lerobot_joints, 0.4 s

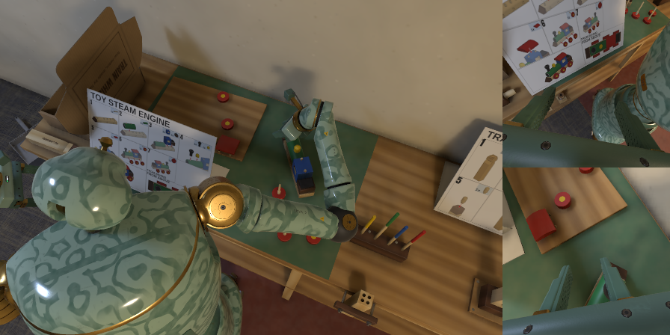R joints -40 51 68 117 -118 98 -66, 332 -527 127, 47 25 -85, 46 -89 0, 41. L joints 78 70 -57 134 -86 76 -56, 369 143 218, -5 -71 -70, -100 7 0, 84. Torso joints 241. Base. Camera -233 -185 1131, 42 -18 -89, -41 -91 -1
{"right_j1.pos": -39.6, "right_j2.pos": 51.2, "right_j3.pos": 67.7, "right_j4.pos": 116.6, "right_j5.pos": -117.7, "right_j6.pos": 98.3, "right_j7.pos": -66.2, "right_grip.pos": 37, "left_j1.pos": 78.0, "left_j2.pos": 69.5, "left_j3.pos": -57.0, "left_j4.pos": 134.0, "left_j5.pos": -85.9, "left_j6.pos": 76.0, "left_j7.pos": -56.3, "left_grip.pos": 76, "t1.pos": 241.2, "forward.pos": 0.0, "left.pos": 0.0, "turn_left.pos": 0.0}

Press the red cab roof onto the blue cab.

{"right_j1.pos": -32.8, "right_j2.pos": 56.2, "right_j3.pos": 51.3, "right_j4.pos": 124.2, "right_j5.pos": -117.9, "right_j6.pos": 91.3, "right_j7.pos": -61.3, "right_grip.pos": 72, "left_j1.pos": 77.9, "left_j2.pos": 69.5, "left_j3.pos": -57.1, "left_j4.pos": 134.0, "left_j5.pos": -85.9, "left_j6.pos": 75.9, "left_j7.pos": -56.3, "left_grip.pos": 76, "t1.pos": 241.9, "forward.pos": 0.0, "left.pos": 0.0, "turn_left.pos": 0.0}
